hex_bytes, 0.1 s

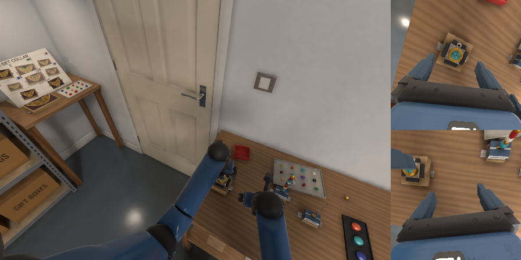R 230 700 316, 11 88 46, 97 0 -25, 94. L 117 701 433, 17 96 22, 96 -11 -24, 94. Base. Camera 803, 0 70 71, 100 0 0

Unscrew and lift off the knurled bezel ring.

80080080080080080000081880786C85173281C6CF800800800
